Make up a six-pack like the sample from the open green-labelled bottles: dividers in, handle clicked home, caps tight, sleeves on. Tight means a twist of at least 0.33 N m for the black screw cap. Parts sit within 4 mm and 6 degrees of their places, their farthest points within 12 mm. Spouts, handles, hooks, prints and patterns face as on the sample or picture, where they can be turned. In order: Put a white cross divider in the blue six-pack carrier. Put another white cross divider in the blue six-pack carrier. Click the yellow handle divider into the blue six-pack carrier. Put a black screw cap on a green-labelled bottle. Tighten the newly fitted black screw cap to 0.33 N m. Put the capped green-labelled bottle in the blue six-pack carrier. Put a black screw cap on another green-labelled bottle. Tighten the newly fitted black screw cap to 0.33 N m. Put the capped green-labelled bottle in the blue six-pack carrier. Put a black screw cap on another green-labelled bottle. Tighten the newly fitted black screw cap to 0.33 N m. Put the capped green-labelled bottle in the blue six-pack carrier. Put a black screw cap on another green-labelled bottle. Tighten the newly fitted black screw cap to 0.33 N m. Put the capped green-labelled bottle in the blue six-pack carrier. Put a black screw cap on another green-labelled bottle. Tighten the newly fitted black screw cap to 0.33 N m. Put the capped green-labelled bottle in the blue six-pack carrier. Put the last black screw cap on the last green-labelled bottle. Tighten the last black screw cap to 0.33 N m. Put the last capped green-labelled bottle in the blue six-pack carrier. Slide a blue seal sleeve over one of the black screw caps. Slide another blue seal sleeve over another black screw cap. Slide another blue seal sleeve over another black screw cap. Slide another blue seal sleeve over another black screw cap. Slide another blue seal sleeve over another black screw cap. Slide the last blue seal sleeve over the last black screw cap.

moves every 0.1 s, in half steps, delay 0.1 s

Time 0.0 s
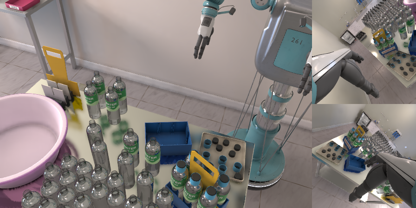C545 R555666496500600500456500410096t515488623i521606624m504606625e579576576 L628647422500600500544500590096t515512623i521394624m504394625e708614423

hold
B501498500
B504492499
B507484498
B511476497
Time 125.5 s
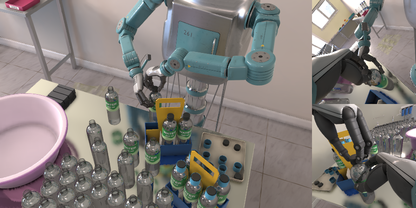C545 R503715468575557466459499409051t515514624i521580625m505580625e465690578 L504698468501600500580499439019t515472624i520437626m504437625e587638427

L503502499500588500500
L503502499500596500500
L501502498500600500500
L501502498500600500500e419504546
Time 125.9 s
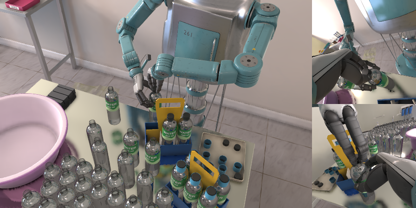C545 R503715468575557466459500409051t515514624i521580625m505580625e465690578 L505698467500600500525500403019t516472624i520437626m504437625e576644432

L501502498500600500500
L501502498497592501500t501478493i500516495m501508497
L500502500497560501500t500492498i500505498m500503499
Lt500501500i500499500m500499500
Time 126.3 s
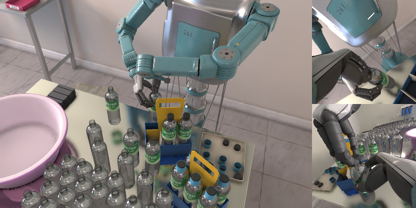C545 R503715468575557466459500409051t515514624i521580625m505580625e465690578 L505698467499600500466500406020t516472624i521437626m504437626e562643442

Lt500501500i499499500m500499500
L501502498498502499500t500501500i499498500m500498500
Lt500501500i500498500m500497500
L500502500500492500500t500504500i500493500m500493500
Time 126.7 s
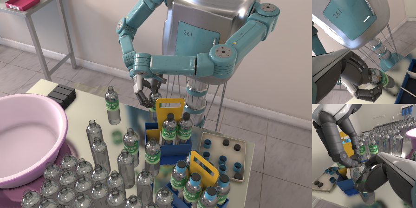C545 R503715468575557466459500409051t515514624i521580625m505580625e465690578 L505698467500600500463500407025t516475625i520434626m504435626e561643443

L500502500500456500500t500505500e538502470
L500500500500416500500t500503500i501496500
L500498500500396500500t499500500e587498442
L499498502502392501500t500499500m501500500
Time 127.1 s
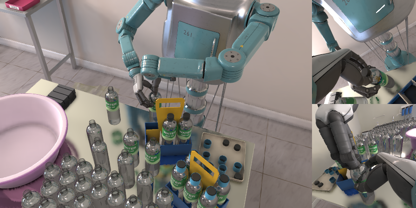C545 R503715467575557466459500409051t515514624i521580625m505580625e465690578 L505699467500600499512499401035t515479625i521429626m504429626e573644434

L498498503502394501500
L498498503502398501500t500499500e564468467
L497500501502406501500
L499500502502414501500e530470486
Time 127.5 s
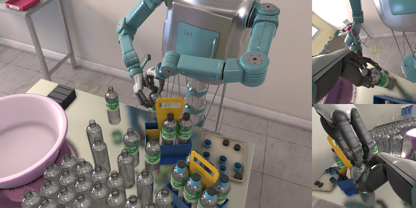C545 R503715468575557466459500409051t515514624i521580625m505580625e465690578 L504699467501600499576499435034t515477625i521429626m505429626e587637427

L499500502502420501500e523508493
L499498502502418501500
L498500499502416501500
L496498500500410500500
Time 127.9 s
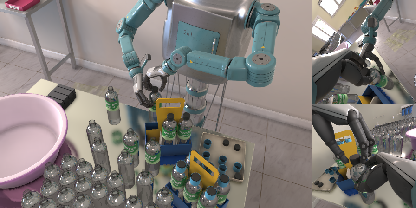C545 R503715468575557466459500409051t515514624i521580625m505580625e465689578 L504699468501600500599499488033t515477625i521429626m505429626e589640426

L494498498500400500500
L497500498499392502500
L497500498499390502500
L498500499499414502500e436522537
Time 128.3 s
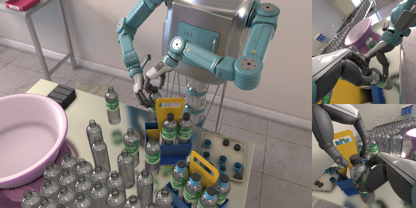C545 R503715468575557466459500409051t515514624i521580625m505580625e465690578 L504698468500600501581499559033t515477625i521429626m505429626e578648432

L500500500500456500500
hold
hold
hold
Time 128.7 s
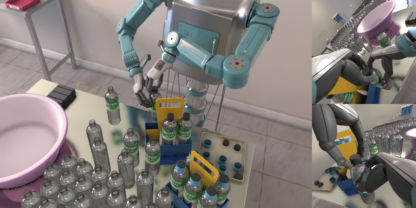C545 R503715468575557466459500409051t515514624i521580625m505580625e465690578 L504698468500600501568500574033t515477625i521429626m505429626e574649435

hold
hold
hold
L499500497
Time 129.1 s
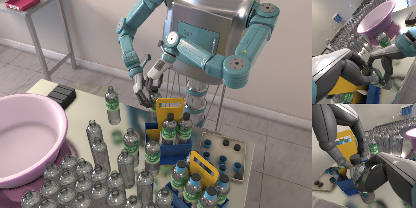C545 R503715468575557466459500409051t515514624i521580625m505580625e465690578 L504698468500600501568500574033t515477625i521429626m505429626e574649435

hold
L498502499
hold
hold
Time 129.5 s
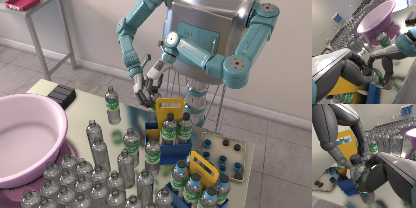C545 R503715468575557466459500409051t515514624i521580625m505580625e465690578 L504699467500600501568500574033t515477625i521429626m505429626e574649435

hold
L502500501498502499500t500495500i500507500m500506500
L502498501
Lt500495500i500508500m500506500
L500500500500498500500t500495500i500502499m500506499
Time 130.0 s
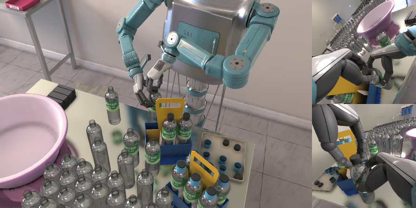C545 R503715468575557466459500409051t515514624i521580625m505580625e465690578 L504698467501600500568500573025t515474625i521433626m505434626e574649435

Lt500500499m500506500
L499500502500502500500t501490497i499511497m500503498
L499500502500502500500t502479494i499517495m500506497
L500500500500506500500t502478494
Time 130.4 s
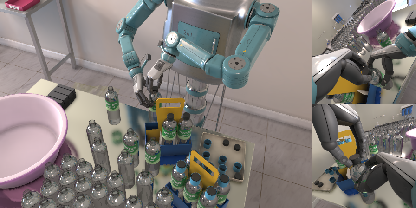C545 R503715468575557466459500409051t515514624i521580625m505580625e465690578 L504698467501600500569500573022t515473624i521436626m504436626e574649435

L502500501500538500500
L502500501500574500500i499516495m500506497
L503500499500592500500t501478492i499517494m500507497e567472462
L503500499500596500500t502475491i499519494m500508497
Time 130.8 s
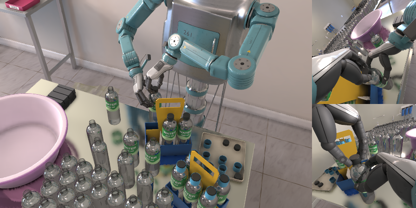C545 R503715468575557466459500409051t515514624i521580625m505580625e465690578 L504699468501600499589500545020t516472624i521436626m504436625e583645429

L502502501500596500500t502473490i499520493m501509497
L502502501502594501500i498521492m501509496e529458485
L501500498502588501500t503473490
L499500497500580500500
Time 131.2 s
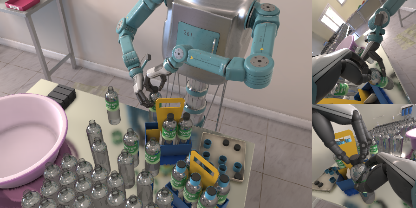C545 R503715468575557466459499409051t515514624i521580625m505580625e465690578 L504699468500600499598500478020t515471624i521436626m504436625e590637426

L498500496500576500500
L498500499500578500500
L500500500500578500500
L500500500500568500500
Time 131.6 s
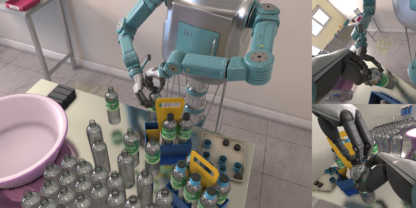C545 R503716467575557466459500409051t515514624i521581625m504580625e465690578 L504699467500600499571500429020t517471624i520436626m504437625e585640428

L500500500502558501500t499472489
L501500503500552500500
L501500503499550502500
L499500502499552502500t495473489i501522492m501506497
